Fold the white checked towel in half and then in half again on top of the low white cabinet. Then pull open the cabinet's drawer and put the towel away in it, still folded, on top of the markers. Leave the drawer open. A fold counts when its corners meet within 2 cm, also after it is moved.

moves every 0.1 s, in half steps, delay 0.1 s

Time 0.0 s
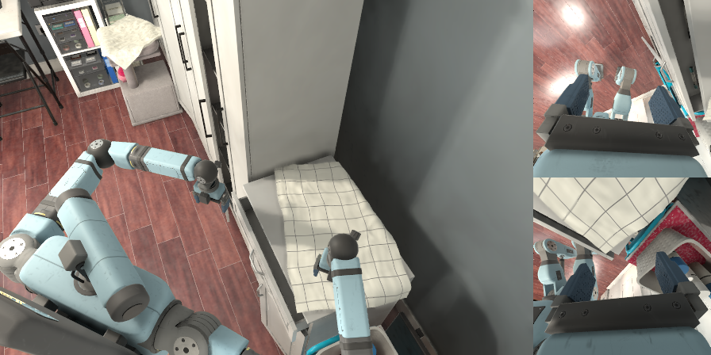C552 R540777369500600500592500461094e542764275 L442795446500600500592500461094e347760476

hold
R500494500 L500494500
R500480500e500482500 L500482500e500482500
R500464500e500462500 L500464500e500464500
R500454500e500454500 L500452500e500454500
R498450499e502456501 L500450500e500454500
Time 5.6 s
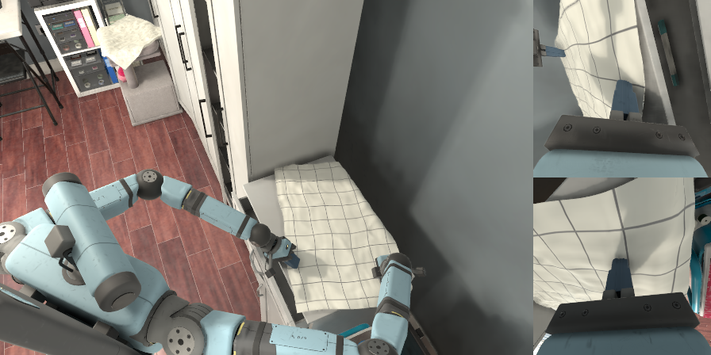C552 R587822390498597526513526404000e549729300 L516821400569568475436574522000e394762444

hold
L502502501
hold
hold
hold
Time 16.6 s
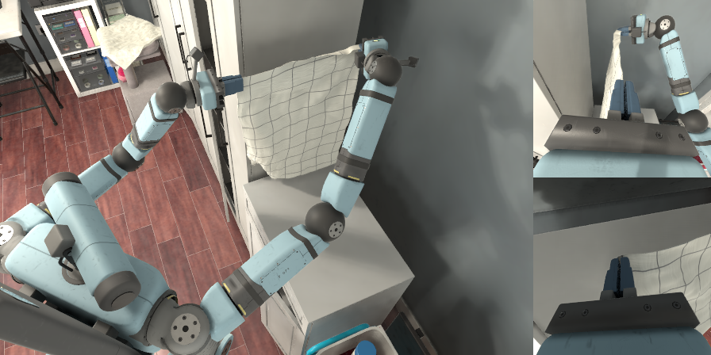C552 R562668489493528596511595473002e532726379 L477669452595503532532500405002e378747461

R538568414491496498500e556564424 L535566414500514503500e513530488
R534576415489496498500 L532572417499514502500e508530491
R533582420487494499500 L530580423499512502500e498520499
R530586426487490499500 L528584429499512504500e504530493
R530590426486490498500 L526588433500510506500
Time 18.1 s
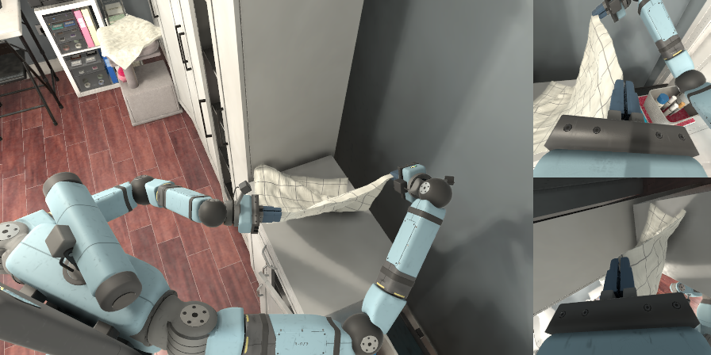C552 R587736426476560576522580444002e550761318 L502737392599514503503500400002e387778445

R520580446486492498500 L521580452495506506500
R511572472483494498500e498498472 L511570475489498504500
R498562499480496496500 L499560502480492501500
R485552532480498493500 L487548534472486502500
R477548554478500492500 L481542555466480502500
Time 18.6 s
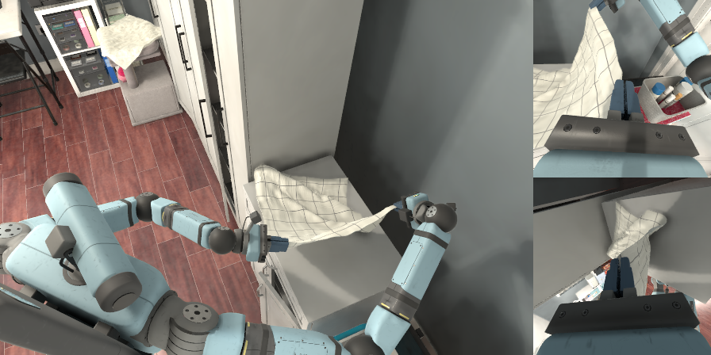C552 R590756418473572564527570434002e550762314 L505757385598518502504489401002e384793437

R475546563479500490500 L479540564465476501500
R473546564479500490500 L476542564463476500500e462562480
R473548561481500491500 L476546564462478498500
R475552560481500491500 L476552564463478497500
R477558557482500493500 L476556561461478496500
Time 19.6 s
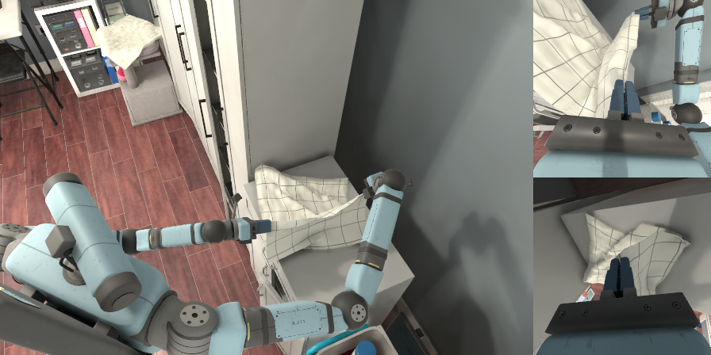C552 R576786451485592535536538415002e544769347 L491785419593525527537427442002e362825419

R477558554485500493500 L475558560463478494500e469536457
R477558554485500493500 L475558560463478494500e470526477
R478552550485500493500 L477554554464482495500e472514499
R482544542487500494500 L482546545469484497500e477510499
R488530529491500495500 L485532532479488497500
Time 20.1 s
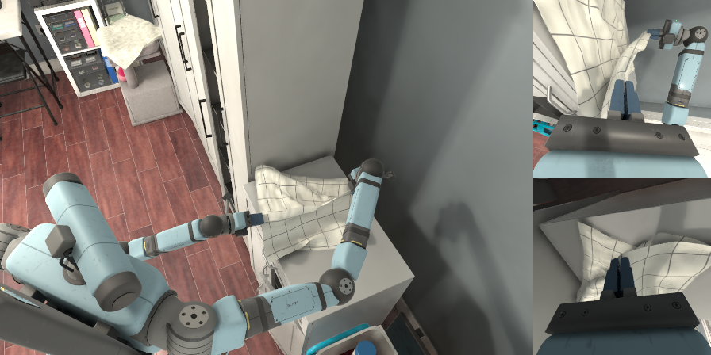C552 R570802465491597522538523411002e538771364 L485801435588532534540411479002e354831414

R491518519494500498500 L491520519487492499500
R495510509 L495510509493496499500
hold
L500500500
hold
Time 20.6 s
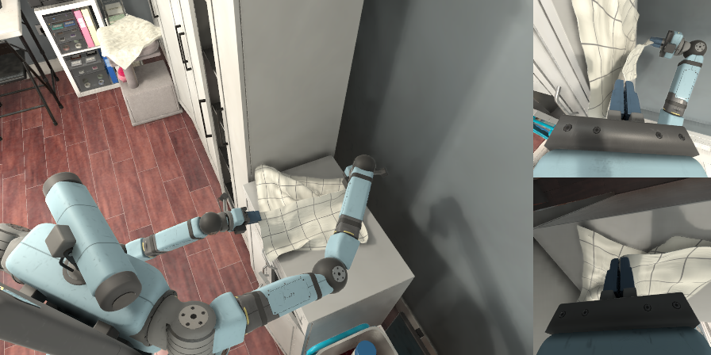C552 R569805469492598518538520410002e536771368 L483805439587534536540409489002e353833413

hold
hold
hold
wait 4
R502492491500502500500 L502494494504502501500
R506484481504502501500 L505486485509504502500
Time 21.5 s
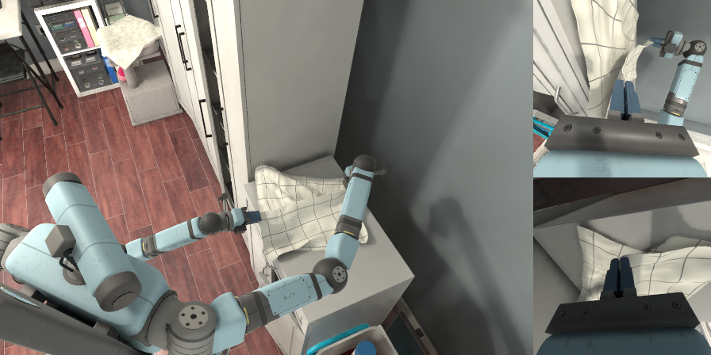C552 R569805468493598518538520409002e536771367 L483804439587534536540409487002e354832413

R512470468510500504500 L509474474517510502500
R514458456512502505500 L513462464524514503500
R519446445515502507500 L515454455530518505500
R520440438516502509500 L518448449534520506500e519468548
R522438435519502509500 L520446446537522506500
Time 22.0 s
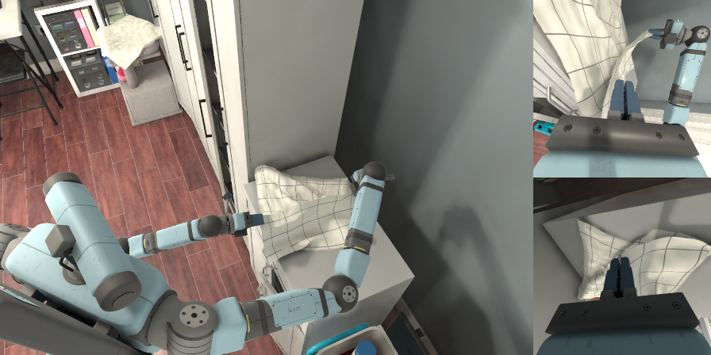C552 R573792455488594531535533412002e543771350 L487793428591529531540417460002e357827421

R522438435519502509500e525486419 L519446448537522506500
R522438432519502509500 L519448448536522505500
R522442429518504507500 L519450448536522505500
R521448423518504507500 L519452448539522504500
R523452419518504507500 L520454449537522503500
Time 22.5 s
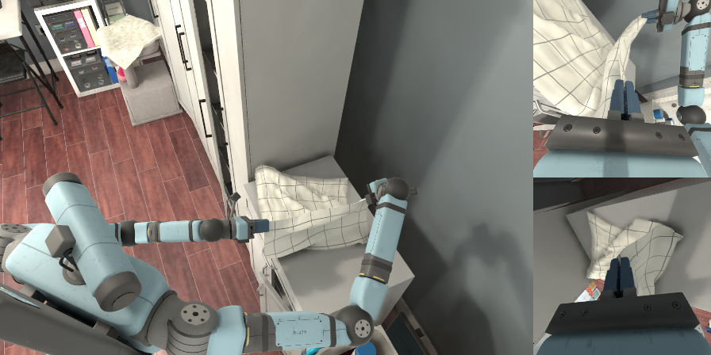C552 R579776436483587547530550419002e549767327 L492779414595524521532440427002e365816432

R522458413516506506500 L521456452538520502500e533444539
R520462409517508504500 L522458453538520502500e534440537
R522464408517508504500 L523458452537520500500e535438533
R522464408516508506500 L522458450537520500500
R520464406516506506500 L521458452538518502500
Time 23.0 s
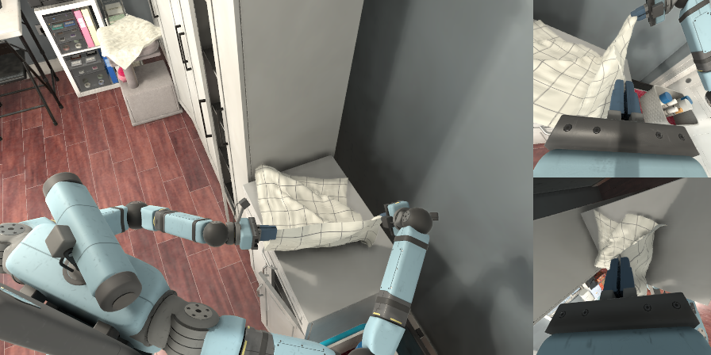C552 R585765411484577561521564426002e548756296 L498767400598519511516471406002e374799441

R519462408517506504500 L521458452538518502500
R519460408517506504500e460336399 L521460452538520502500
R519460411516508506500 L519460453537520500500
R521466418515508505500 L517466459534518500500
R519474429512506505500 L517470462528514501500e525434511
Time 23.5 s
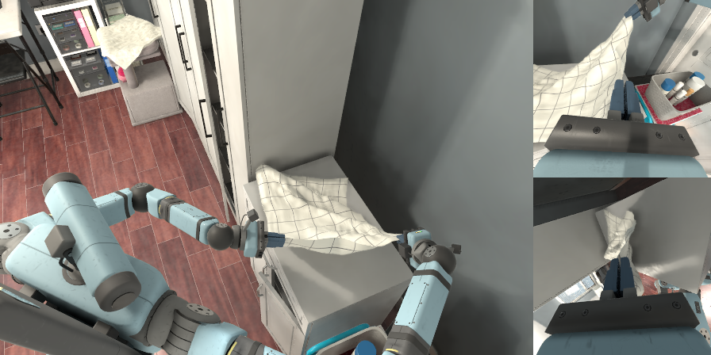C552 R590755386485566573514575435002e538721272 L504757387598518500499506400002e384780446

R513482448509504505500 L512478474521510500500e519444509
R508488467506502502500e486494477 L507486485513508501500e512466505
R503494487e495506488 L502494494506504500500e506484502
L501498498
hold
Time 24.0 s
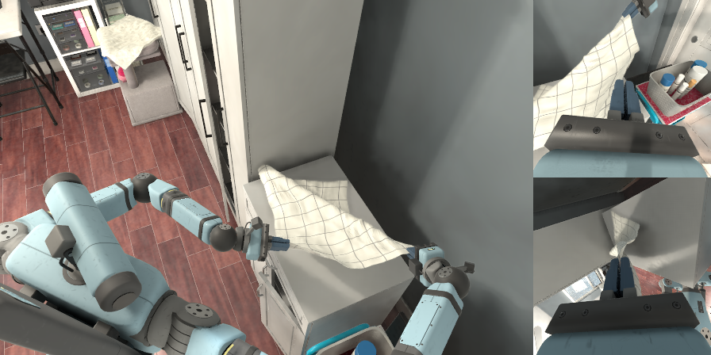C552 R592752378486562577512578439002e534718266 L506753383598518496493517402002e387771447

hold
R500500500
hold
R500500500502502501500
hold
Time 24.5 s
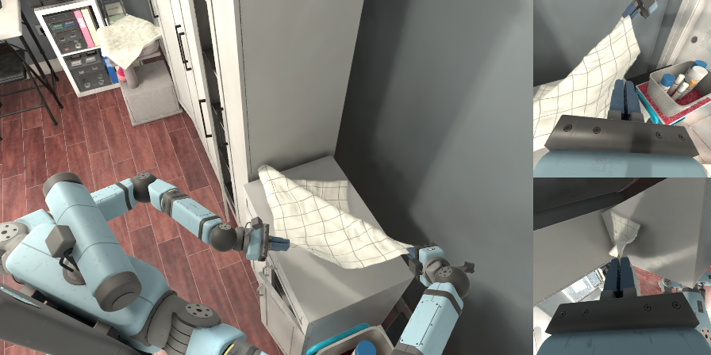C552 R592752378486562577511578439002e534718266 L506753383598518497493517402002e387771447

hold
hold
hold
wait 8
R500500494
R501502490
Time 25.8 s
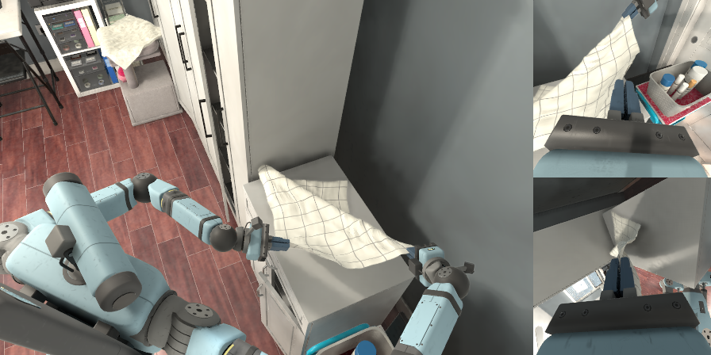C552 R592752378486562577511578439002e534718266 L506753383598518497493517402002e387771447

R499502489
R499502489498500499500e495504490
R499502489
R499502489500502500500
R499502489
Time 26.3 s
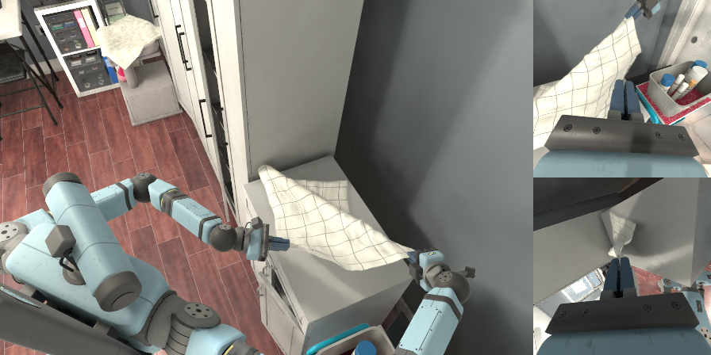C552 R592753375487563577511578438002e532718264 L506753383598518496493517402002e387771447

R499502489e497502495
R499502489499500502500e497502495
R499502489e495500493
R499502489498502499500
R499502489
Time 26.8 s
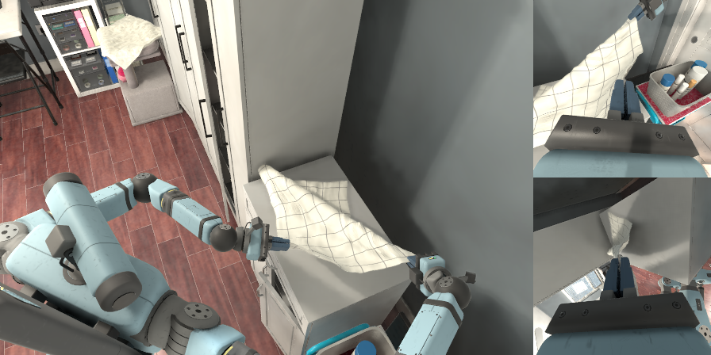C552 R592754372487563576510577438002e531717262 L506753383598518496493517402002e387771447

R502502489
R502502489
R499502489499502502500e497500495
R499500489e495506490
R499500489e494506489
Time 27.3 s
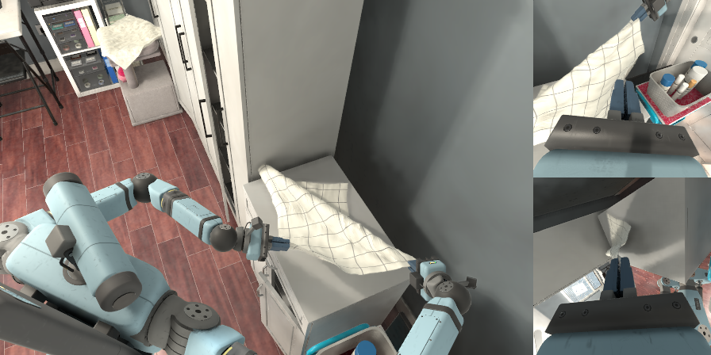C552 R592754369488564576509577437002e530717260 L506753383598518496493517402002e387771447

R499502489e495502493
R499502489498502499500e495500493
R499502489
R499502489
R499502489
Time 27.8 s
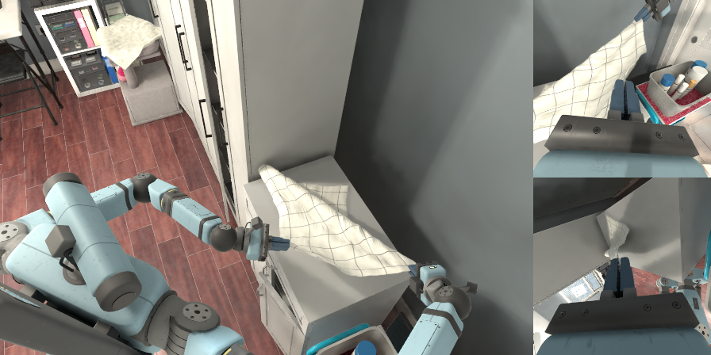C552 R591755365489565576509576436002e528717258 L506753383598518496493517402002e387771447

R499502489499500502500
R501502487499502502500
R501502487
R501502487
R501502490e497504495
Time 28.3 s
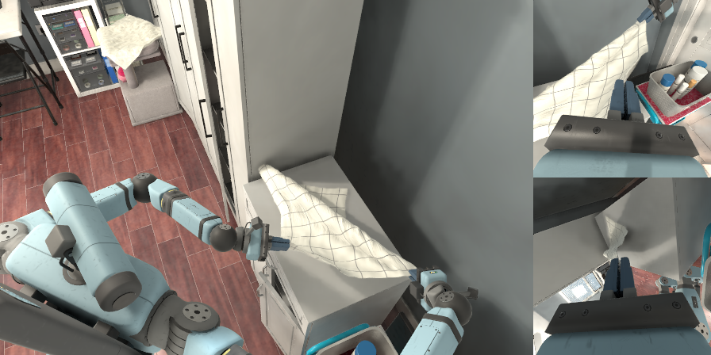C552 R591755362490565575508576436002e527716256 L506753383598518496493517402002e387771447

R501502490498502499500e497510492
R499502489
R499502486
R499502489499500502500
R499502489e495504493
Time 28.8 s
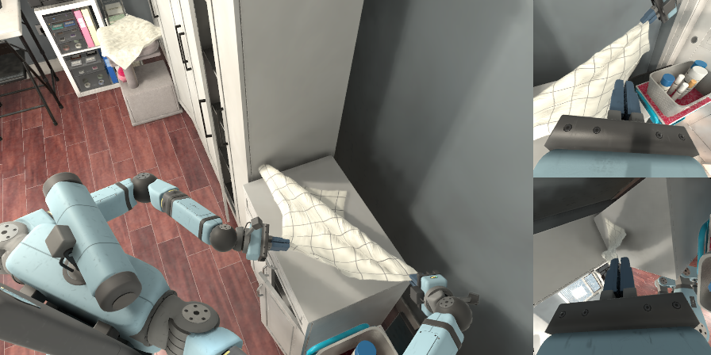C552 R591756359490566575508575435002e525717254 L506753383598518497493517402002e387771447

R501502487499502502500e495504493
R501502487e494502492
R499500489
R499500489498502499500
R499502492
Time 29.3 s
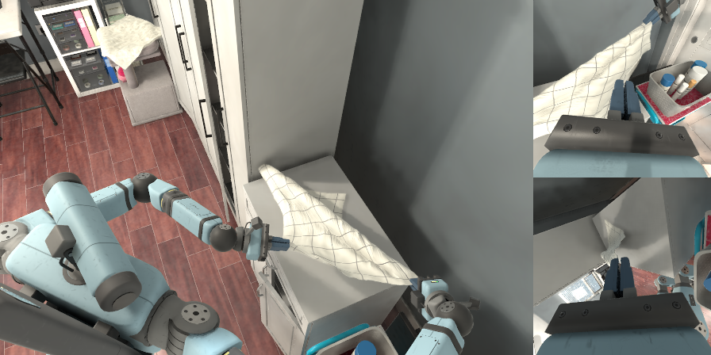C552 R591757356491566574507575434002e524717252 L506753383598518496493517402002e387771447

R501502496500500500500
R501500498
hold
hold
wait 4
R499498504 L498500493500506500500
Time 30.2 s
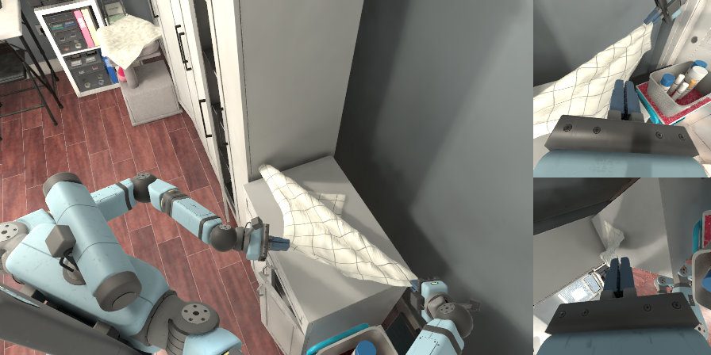C552 R591757356491566574507575434002e524717252 L506753383598518496493517402002e387771447

R496494507502498501500 L496500483498510499500
R493492515 L494500474497518497500
R491488519503498500500 L493502462496524499500
R489486525504496501500 L491502458494528498500
R489486528504496501500 L491502455494530498500
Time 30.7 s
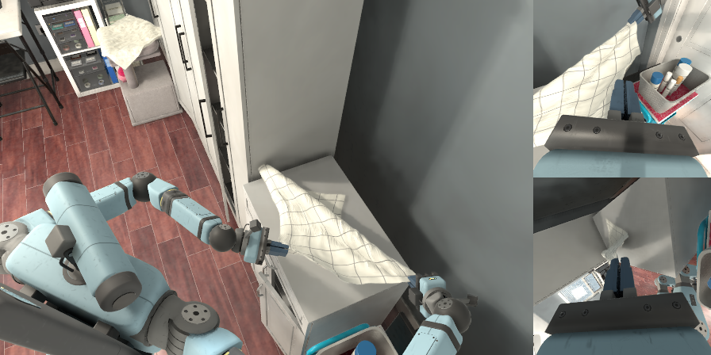C552 R589755360490565575508576435002e525718254 L504753376597516481479514403002e386771449

R489488528504496501500 L490502457494530498500
R488486526504496501500 L488502455494530498500
R489486525506496500500 L490502457493530496500
R490488523503496500500 L490500460494528498500
R493490518503496500500 L492500469497522497500
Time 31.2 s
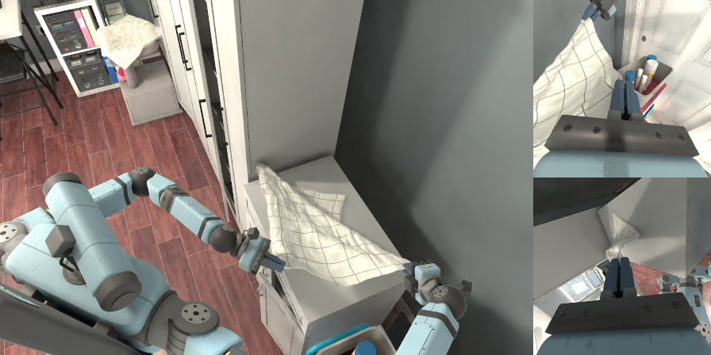C552 R587751367487563577510578438002e527720255 L502754365589512457456510411002e386766450

R495494512 L496500480497514497500
L498500490
hold
hold
hold
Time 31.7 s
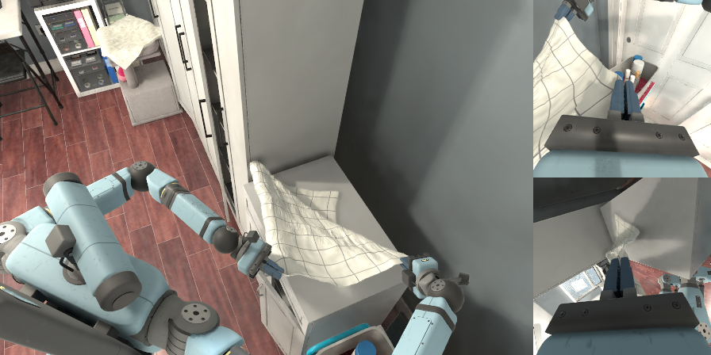C552 R585750370486562577512579439002e528721257 L501754361584510447446509416002e387760451

hold
hold
R500498497
hold
hold
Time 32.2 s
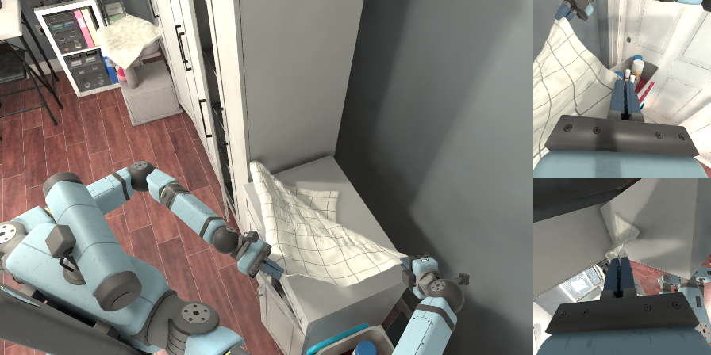C552 R585750369486562577512579439002e528721257 L501754361584510447446509416002e387760451

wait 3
L500498494
L501496490
L501494487
L502494486
L502492486
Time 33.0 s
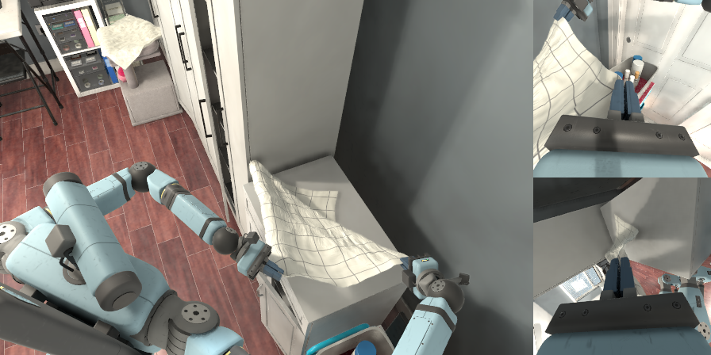C552 R585750369486562577512579439002e528721257 L501753360584510447446509416002e388761450

L502492483
L500492482
L500492482
R500500497 L501492480
L501492480
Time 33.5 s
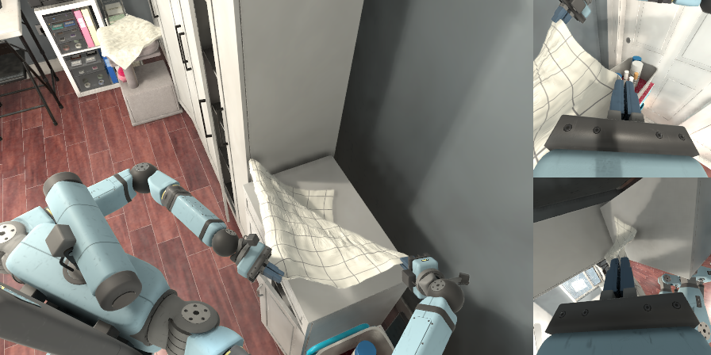C552 R585750370486562577512579439002e528721257 L501752358584510447447510416002e389761449

L503492479
L501490477
L501490474
L501490472496504499500
L500500497500502500500
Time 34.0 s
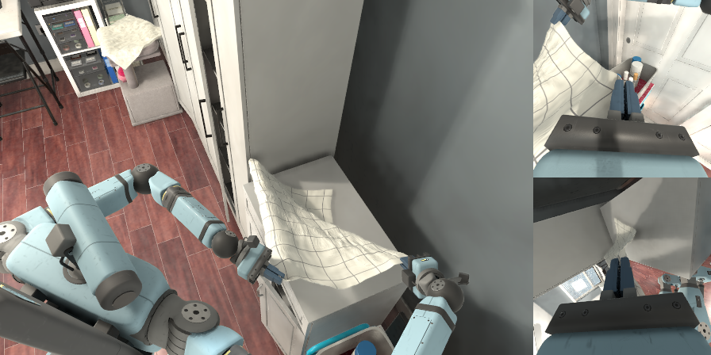C552 R585750370486562577512578439002e528721256 L501751356585511448447510416002e390760448

L500502500498502499500
hold
hold
hold
hold
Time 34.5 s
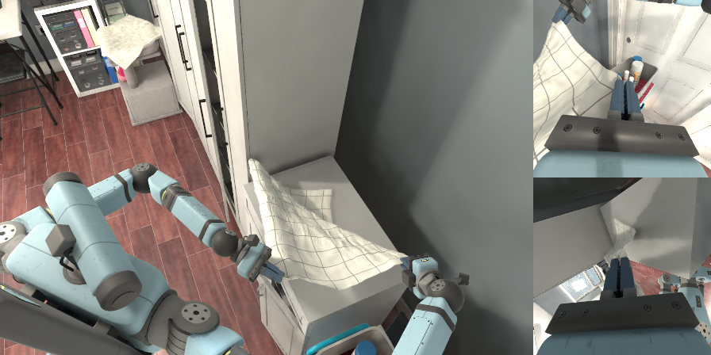C552 R585750370486562577512579439002e528721256 L501752358585511448447510416002e389760449

hold
hold
hold
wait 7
R493500496 L493502486496504499500
R484500494 L485506484
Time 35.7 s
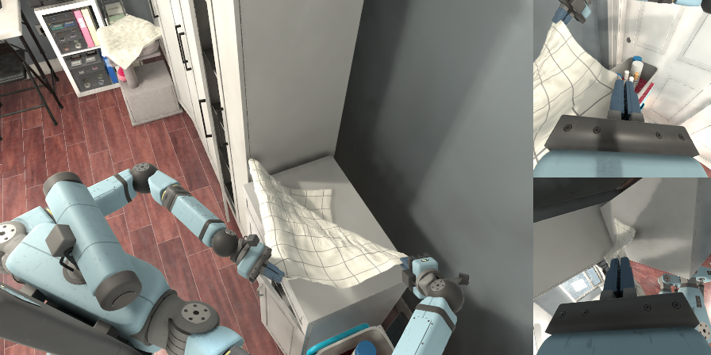C552 R585750370486562577512579439002e528720256 L500752357584510447447509416002e389761449

R472498492500502500500 L472510484
R463498491 L462512483
R458498490498502499500 L456516483497502497500
R457500489497504500500 L453518483
R454500489 L453518483496502499500
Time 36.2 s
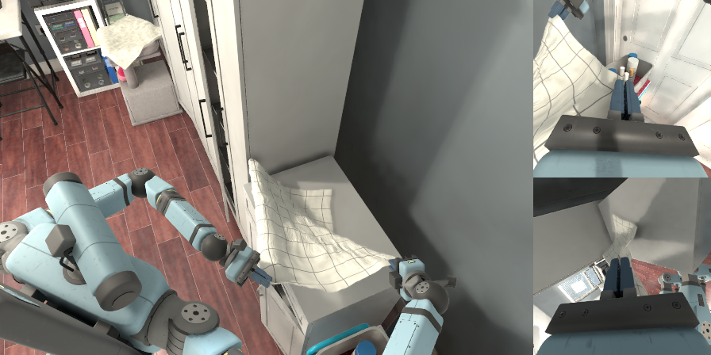C552 R575750368488563577510577438002e522716251 L490757356584509447446509416002e383772451

R454500489500502500500 L453518483
R457500489500502500500 L455518485
R461500490499502502500 L458516485497502500500
R471500494499502502500 L468512488
R481500497 L478508489
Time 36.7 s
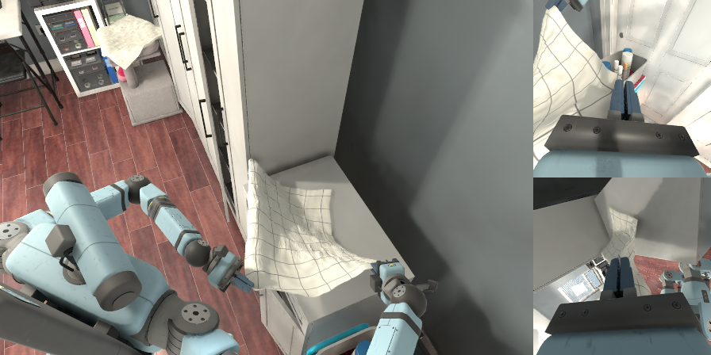C552 R564750366489564576509577437002e516712246 L479761354584508446446508416002e377781452

R491500498 L491504489498502499500
hold
R500498497 L499498492497502500500
hold
hold
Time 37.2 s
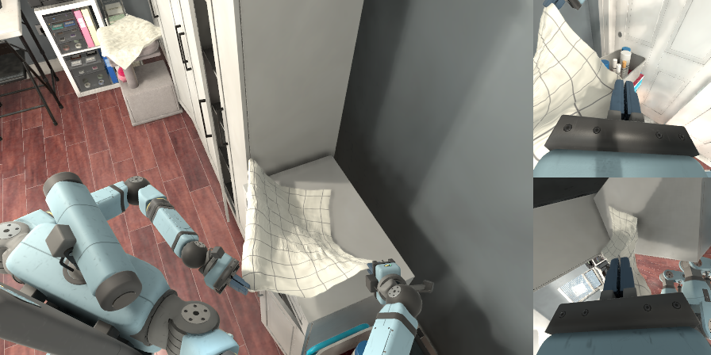C552 R563750366489564576509577437002e515712246 L478762354584508446445508417002e376782452

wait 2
L501496490
R500500497 L501496487
L500494482
L501494480
L500494479
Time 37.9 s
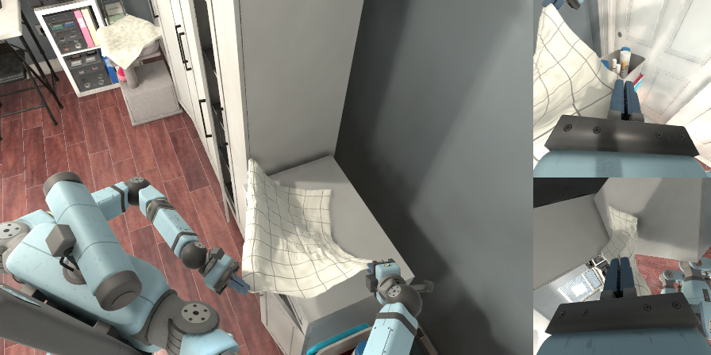C552 R563750366489564576509577436002e515712246 L478762352584509446445508417002e377783451

L498494477
L498492475
L499492473
L499492473
L499492470496502499500
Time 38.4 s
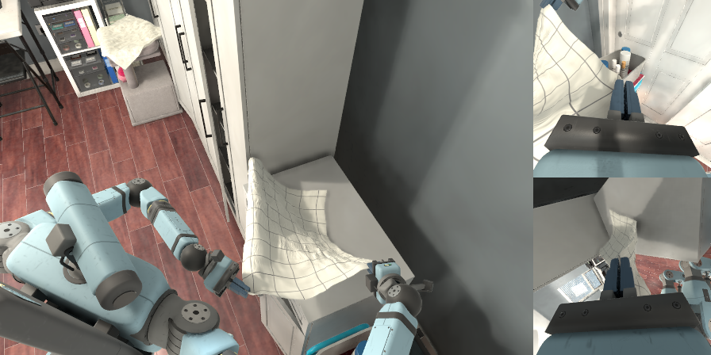C552 R563750366489564576509577436002e515712246 L478761351584509447446509416002e378783450

L499492467
L498490466
L499490465496504499500
L499490462
L497490461
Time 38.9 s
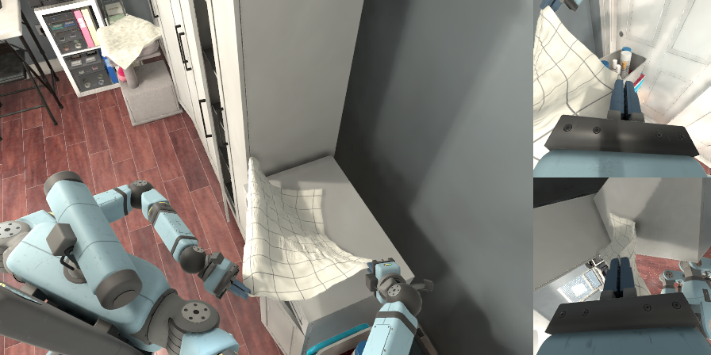C552 R563750366489564576509577436002e515712246 L478761349585510448448510415002e380784448

L500500494500500500500
hold
hold
hold
L499494480
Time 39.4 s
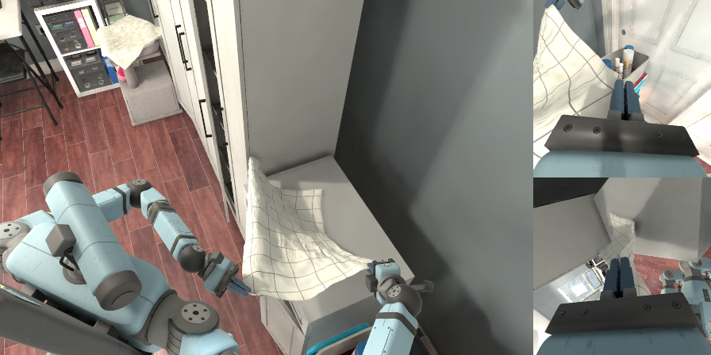C552 R563750366489564576509577436002e515712245 L478761351586511450449511415002e379783449

hold
hold
hold
hold
hold
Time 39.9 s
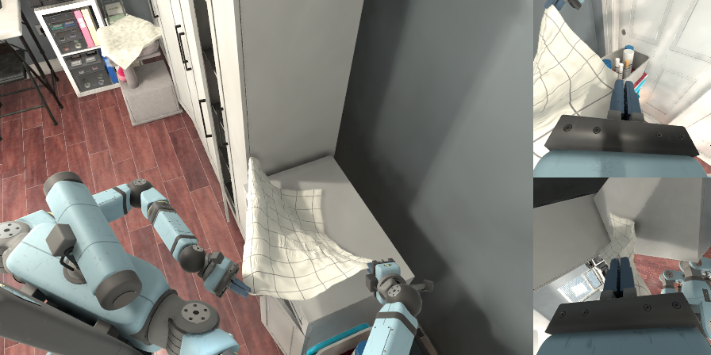C552 R563750366489564576509577436002e515712246 L478761351586511450449511415002e379783449

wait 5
L500496479
L498496475496504499500
L498496469
L496496468
L498496466
